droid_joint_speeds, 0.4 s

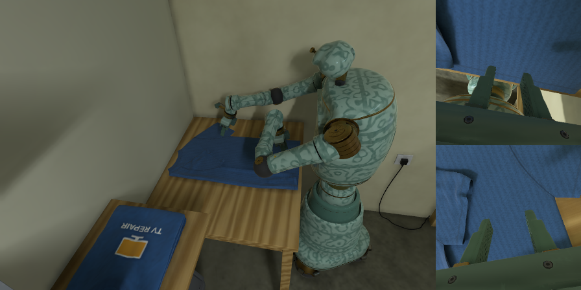R joints 69 12 -54 78 78 -122 98, 619 -99 118, 33 -6 -94, -18 -98 0, 46. L joints 69 8 -83 110 123 -124 143, 280 -28 73, -29 1 -96, 0 -100 -1, 35. Torso joints 300. Base. Camera 238 1051 1042, 27 -72 -64, -96 -25 -12

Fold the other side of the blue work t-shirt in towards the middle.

[0.00, 0.00, 0.00, 0.00, 0.00, 0.00, 0.00, 0.58, 0.03, -0.19, -0.03, -0.10, -0.08, -0.04, 0.11, 0.62, 0.000, 0.000, 0.000, 0.000]
